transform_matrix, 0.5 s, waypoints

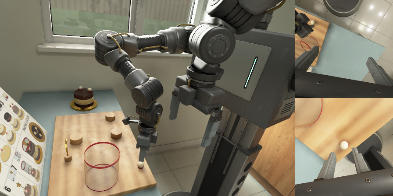R 366 -97 93, 0 0 -100, -65 -76 0, 37. L 381 100 362, 0 0 -100, 0 100 0, 110. Base. Camera 695 352 615, -52 -74 -43, -84 52 12
right matrix: 0.760 -0.649 0.003 0.366 -0.649 -0.760 0.000 -0.097 0.002 -0.002 -1.000 0.093; gripper: 0.037
left matrix: -1.000 0.000 -0.001 0.381 0.000 1.000 0.001 0.100 0.001 0.001 -1.000 0.362; gripper: 0.110
base: 0.000 0.000 0.000

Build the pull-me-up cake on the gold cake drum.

right matrix: 0.760 -0.650 0.002 0.368 -0.650 -0.760 0.000 -0.096 0.002 -0.001 -1.000 0.038
left matrix: -1.000 0.001 -0.002 0.381 0.001 1.000 0.001 0.099 0.002 0.001 -1.000 0.362
